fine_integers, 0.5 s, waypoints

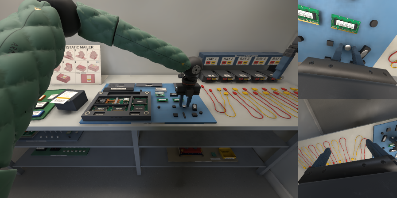R 524 -511 1104, 0 0 -100, 0 100 0, 110. L 651 -198 883, 0 0 -100, 0 -100 0, 29. Head 0 33. Camera 148 -6 1257, 83 0 -56, 0 -100 0
52436,-51124,110350,30,-31391,-37,11000,65135,-19790,88327,31384,-45,9,2900,10,5842

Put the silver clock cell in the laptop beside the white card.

52450,-51115,110342,35,-31393,-42,11000,65139,-19837,88296,31381,-49,2,424,7,5842
